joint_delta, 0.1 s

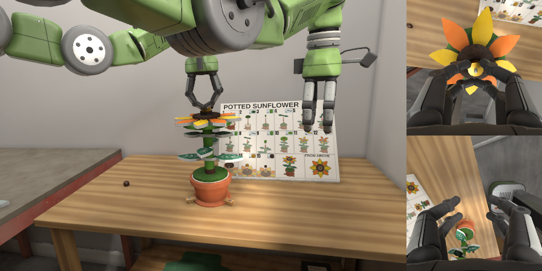R joints 21 -25 86 47 127 139 -73, 458 -336 278, -1 0 -100, -100 1 1, 49, tips 18 -33 147, 18 32 147, -18 32 146, -18 -32 147. L joints -28 9 53 53 64 -153 -156, 518 -29 302, 1 0 -100, 37 -93 0, 14, tips 21 16 146, 18 -13 145, -18 -5 141, -18 6 141. Torso joints 823. Base. Camera -103 -366 402, 84 47 -26, 47 -88 -7

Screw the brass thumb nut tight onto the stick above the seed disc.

R503492504505500501497500t500500500i500501500m500500500r500500500 L493487513500508495511487t498484493i500519491m500512494r500488494 B500500500
